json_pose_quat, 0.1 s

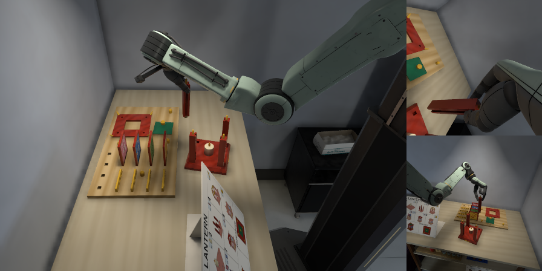R 439 -441 319, -50 0 -87, -7 -100 4, 9, tips 19 35 148, 21 71 150, 8 54 75, -14 51 67. Base. Camera 648 402 846, -24 -71 -66, -96 29 3
{"arm": {"position": [0.439, -0.441, 0.319], "rotation": [0.011, 0.965, -0.039, -0.259], "gripper": 0.009, "thumb": [0.019, 0.035, 0.148], "index": [0.021, 0.071, 0.150], "middle": [0.008, 0.054, 0.075], "ring": [-0.014, 0.051, 0.067]}, "base": [0.000, 0.000, 0.000]}

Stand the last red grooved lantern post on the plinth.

{"arm": {"position": [0.420, -0.445, 0.304], "rotation": [-0.011, 0.958, -0.116, -0.261], "gripper": 0.000, "thumb": [0.020, 0.048, 0.145], "index": [0.023, 0.058, 0.146], "ring": [-0.014, 0.050, 0.068]}}
